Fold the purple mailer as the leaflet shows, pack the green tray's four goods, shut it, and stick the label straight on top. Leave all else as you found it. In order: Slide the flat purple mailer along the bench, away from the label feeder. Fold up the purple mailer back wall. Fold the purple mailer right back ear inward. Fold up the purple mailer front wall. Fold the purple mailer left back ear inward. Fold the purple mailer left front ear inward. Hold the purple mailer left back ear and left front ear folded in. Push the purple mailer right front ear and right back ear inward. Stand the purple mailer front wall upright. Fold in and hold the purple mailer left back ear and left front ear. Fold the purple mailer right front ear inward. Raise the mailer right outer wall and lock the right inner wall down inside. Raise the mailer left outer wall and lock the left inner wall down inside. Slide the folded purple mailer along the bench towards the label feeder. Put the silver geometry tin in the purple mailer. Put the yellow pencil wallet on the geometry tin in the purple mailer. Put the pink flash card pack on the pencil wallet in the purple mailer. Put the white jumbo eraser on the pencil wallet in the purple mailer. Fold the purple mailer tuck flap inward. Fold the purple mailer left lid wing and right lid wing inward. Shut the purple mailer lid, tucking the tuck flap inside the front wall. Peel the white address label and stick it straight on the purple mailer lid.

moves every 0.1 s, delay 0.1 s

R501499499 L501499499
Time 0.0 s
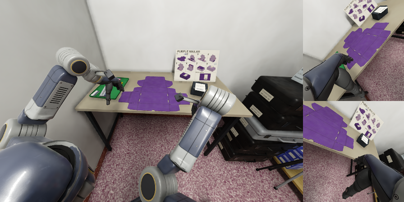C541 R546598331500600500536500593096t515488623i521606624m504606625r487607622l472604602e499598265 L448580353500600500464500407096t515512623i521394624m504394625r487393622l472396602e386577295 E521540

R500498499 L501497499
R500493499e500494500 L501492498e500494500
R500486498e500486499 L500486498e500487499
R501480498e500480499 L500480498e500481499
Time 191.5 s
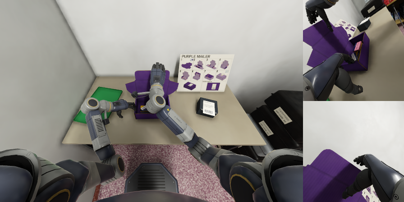C552 R499596373506559581505419559096t515488623i522606624m504606626r487606622l472602603e551626276 L455644337518598513417522449083t515501624i524405625m506401625r490460566l479461559e451632258 E500552

Lm499514502
Lm499514502
Li500505500m499515501
R500505499504500500500
R500515498512501499500 Lm499515501
R500518497517502498500 Lm499516502
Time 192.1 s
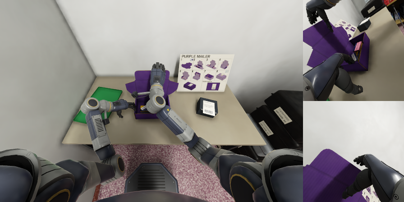C552 R500598373507555583505416555096t515488623i522606624m504606626r487607622l472602603e552628271 L455644337518597513417522450081t515501624i524407625m506403625r490460566l479461559e451632258 E500552

R499513499519501498500 Li500503501
R499508501519500498500 Lm499517502
R500506504519499498500
R500506502518499499500 Lm500518501
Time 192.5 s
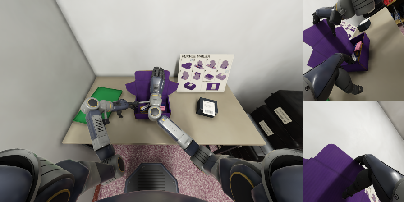C552 R500602373509529595503404529096t515488623i521607624m504606626r487607622l472602603e553630267 L455644337518597513417522450081t515501624i524407626m506403625r490460566l479461559e451632259 E500552

R500508497517500499500i499498501 Li500502500
R499511490513500499500 Lm500518500
R499514483507500499500i499495502 Li499501500m499519500
R499520480503500499500i500492503
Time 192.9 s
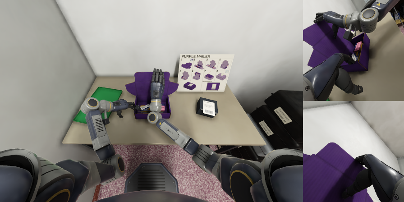C552 R500604371509507599501400507096t515488623i521612622m504607625r487609621l472602603e555630266 L455644337518597513417522450081t515501624i524407626m506403625r490460566l479461559e451632259 E500552

R499526482i500489504r501497501 Lm500520500
R499531487498500500500i501486506m501496500r501494502 Li501500500
R499535491i501481507m501493501r501490503 Lm501507500
R499532495497500500500i501481507m501494501r501491502 Li501506501m500488500
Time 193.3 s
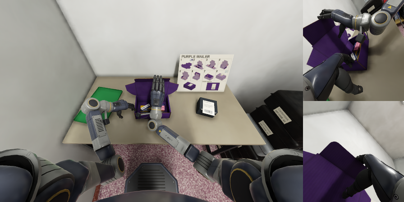C552 R500613363509504600501400504096t515488623i520612622m504608625r487610621l472602603e555632260 L455645337517598512417521449074t515501624i523401624m506422625r490460566l479461559e451632259 E500552

R499529497496500500500i501486505m500499501r501495501 Li500508502m500485500
R499524498492500500500m500501500r500501500
R499516497486499501500r500503500 Li500509502
R499509496482498501500i502495501 Li500509502m500498500
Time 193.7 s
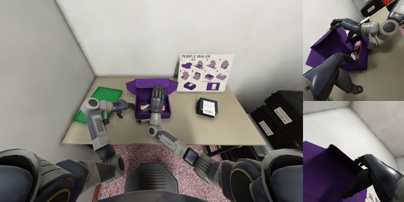C552 R500624361508512599501401512096t515488623i520601626m504606625r488605622l472603603e554633255 L455645337518598511417521449081t515501624i524402625m506407626r490460566l479461559e451632259 E500552

R499507496481498501500i502496501l500502499 Li499510502
R499507498481499501500i502497501 Li499511502
R499507501481499501500i501497501
R499507506481499501500i501497501 Li500511501
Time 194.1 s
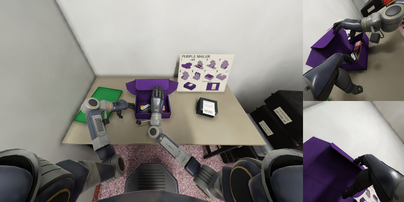C552 R500628359506538592503408538096t515488623i521604625m504606625r488607622l472604602e552634247 L455645337518598511417521449082t515501624i524403625m506406626r490460566l479461559e451632259 E500552

R499506511481500501500 Li500512501
R498497502485500500500i501497501
R499482481 Li499513502
R500468473i500498500m500498501
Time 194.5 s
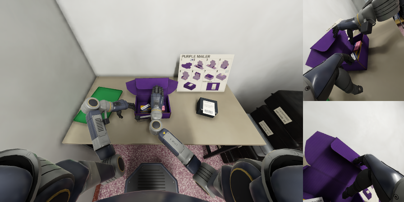C552 R499628359505558581504419558096t515488623i522603625m504607625r488607622l472605602e552634246 L455645337518598511417521449081t515501624i525404625m506407625r490460566l479461559e451632258 E500552

R501457483500501500500i500499500 L499509497i498513502
R508459495496501500500i500501499 Lm500498499
R521470501490498500500i500503499 Lm501498499
R522482501491496500500i500504499 Li499514501
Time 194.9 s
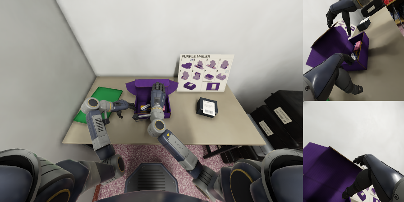C552 R502612353505562578504422562096t515488623i522602625m504606626r488607622l472605602e552634249 L455645337518598511417521449081t515501624i524404625m506406625r490460566l479461559e451632259 E500552

R511492499496497500500
Li499514501
R500500500 Li499514502m501498501
hold
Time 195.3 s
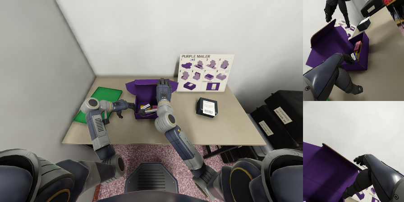C552 R506609353502567574502426567096t515488623i522606624m504606626r488607622l472605602e552634248 L455645337518598511417521449080t515501624i524404625m506406624r490460566l479461559e451632258 E500552

Li499515502
R508498499496498500500
R522494497490495500500 Lm500497500
R530491496487491499500t500501500i499499500m500499499r500499500l500499501e506499503
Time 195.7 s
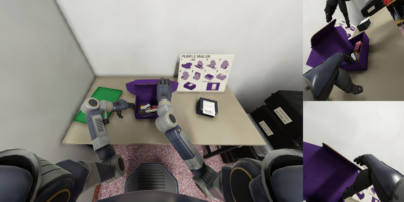C552 R509608352501571571500429571096t515488623i522606624m504606626r488607622l472605602e552634248 L455645337518598512417521449080t515501624i524405625m507406625r490460566l479461559e451632258 E500552

R531492496489487498500e509499504 Li499516501
R528495498493484497500t500504502i500495502m500498500r500496500l500497502e507500500 Lm500497501
R523499500498483496500t500503501i500497501m500497500l500498501 Li499516501
R520500501501482495500t500505501i500496501m500499500r500495499l500497502 L500500500499501503500
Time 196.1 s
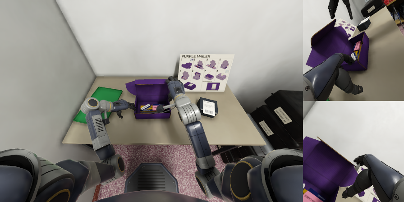C552 R521606351491580560483440578096t515490624i521603625m504604625r488603622l472602603e555633248 L455645337518598512417521449080t515501624i524405625m506407625r490460566l479461559e451632259 E500552

R519500502502482495500t500512502i500494501m500498500 L501482503502502503500m501495500e507496513
R519500502502482495500t500503500i500503499m500496500l500497501 L501471505507503501500m501495500
R520500501502482496500t500501500i500504498m500495500r500497500 L500473505513504499500i500497500m500499500
R521500500502482496500i500499498m500495500r500495500l500499501 L498482503516504498500i501488499m499502499
